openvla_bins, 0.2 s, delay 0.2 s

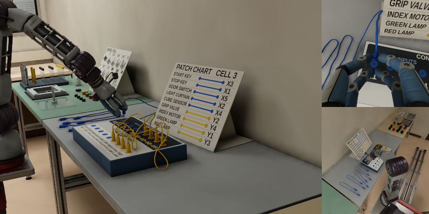R -168 15 1730, 52 71 48, 61 9 -79, 9, tips 18 -13 147, 18 12 146, -18 4 148, -18 -8 148. Base. Camera 510, -6 -97 -23

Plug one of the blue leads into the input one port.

126 130 127 127 129 125 0 128 128 128 128 128 128 128 128 128 128 128 128 128 128 128
